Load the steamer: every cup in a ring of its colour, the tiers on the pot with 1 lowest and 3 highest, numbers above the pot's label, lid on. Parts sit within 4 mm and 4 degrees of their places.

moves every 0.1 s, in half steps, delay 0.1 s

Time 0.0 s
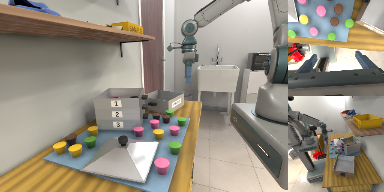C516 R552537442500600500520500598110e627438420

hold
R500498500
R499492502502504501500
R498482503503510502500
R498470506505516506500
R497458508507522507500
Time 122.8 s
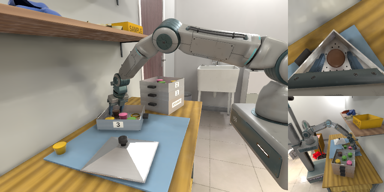C516 R454587474473590534577500564063e522489399

R490438479500498500500
R481440458500494500500
R465456432500488500500
R454476408500484500500
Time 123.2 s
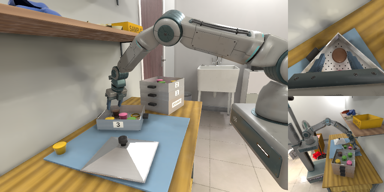C516 R452576470472590534576500565063e523482395

R446490395500482500500
R446494392500482500500
R449498394500482500500
R449502394500482500500
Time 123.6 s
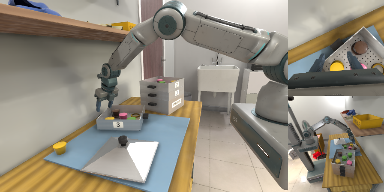C516 R441573450468590530568500574063e521478384

R447502393500482500500
R447506393498482499500
R446506395499482502500
R448508396499482502500
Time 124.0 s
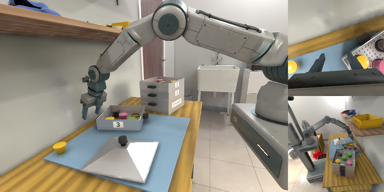C516 R430573428464590525558500582063e519480374

R449512394500482500500
R448514396500482500500e486540456
R450516400500482500500e486544461
R455518410500482500500e489544470
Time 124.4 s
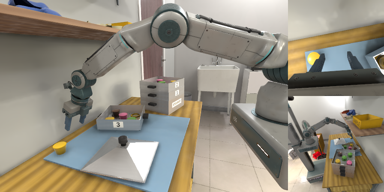C516 R419576407461590520547500588063e516486366

R464522429499486502500
R475524449499490502500
R487514474
R496504492500498500500
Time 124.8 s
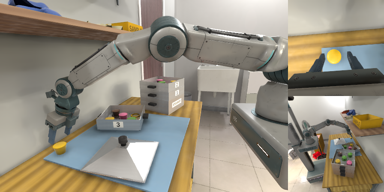C516 R411580391459590516537500593063e514495361

hold
hold
R501520503500498500500
R501540503
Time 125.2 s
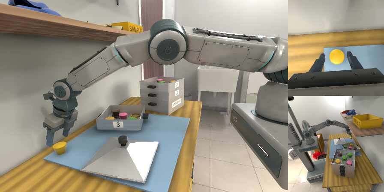C516 R410581390459590516536500593063e514496361

R501546503
R500534500
R500516500
hold
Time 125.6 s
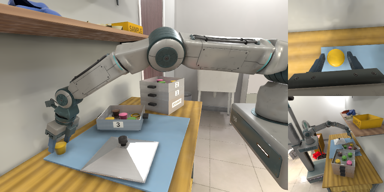C516 R410588390459590516536500593063e513501362

R500500500
R503500499500500500483
hold
hold
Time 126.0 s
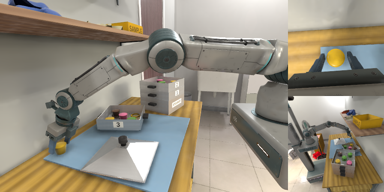C516 R410589390459590516536500593061e513501362

R500500500500500500497
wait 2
R499500502500500500496
R499500502500500500509
R500500500
hold
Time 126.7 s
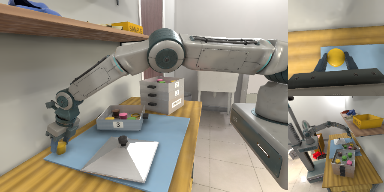C516 R410589390459590516536500593047e513501362

hold
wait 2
R500478500
R502454504
R518438522500502500500
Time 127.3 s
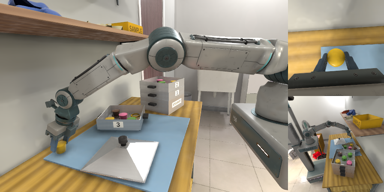C516 R410587390459590516536500593047e513500362

R540440544500504500500
R558448567498508499500
R569458579498510499500
R575470586500510500500
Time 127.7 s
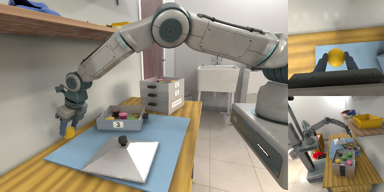C516 R419575400460590517539501592047e517485363

R575478588500510500500
R575482588501512498500
R575484588501512498500
R576488587500510500500e528458541
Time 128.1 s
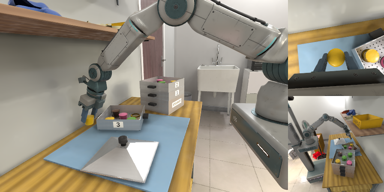C516 R435571418461590520546500589047e523471371

R578490588500510500500e529462547
R577492589500512500500
R575494588500512500500
R577496589498510499500
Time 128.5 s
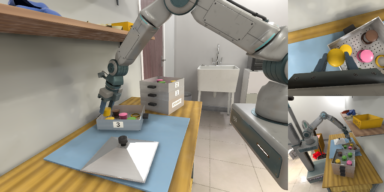C516 R451569436463590523553500585047e529463381

R577498589498510499500
R577500589500510500500
R575502586500512500500
R572506582501512498500
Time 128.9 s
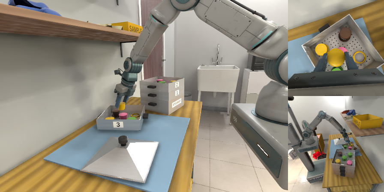C516 R467569455464590526559501581047e536458394

R566508577500510500500
R554512562500508500500
R540512544500506500500
R518510522
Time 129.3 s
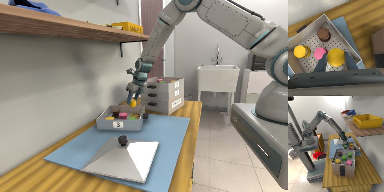C516 R481571469467590528565501576047e542457405

hold
R500500500
hold
R500504500
R503526499
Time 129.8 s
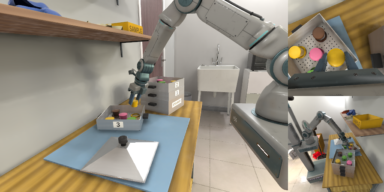C516 R482572471467590528565500576047e543457407

R505550496500502500500
R505566496
R501562498
R502546501
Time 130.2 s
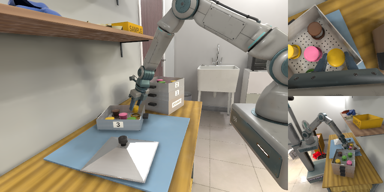C516 R483582470467590528566500575047e541462410

R500524500500500500516
R500508500
hold
hold
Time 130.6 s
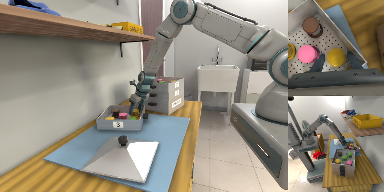C516 R483587470467590529566500575063e540466413

hold
hold
R500462500
R498426496500498500500
R489420473496488495500
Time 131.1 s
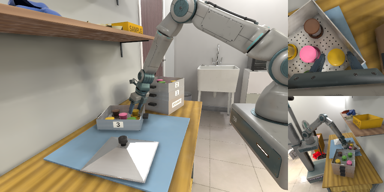C516 R482582470467590528566500575063e541464412

R479448446489478488500
R468470430488474482500e481490450
R464482422489472480467e474500450
R463490416491472482500e472506456
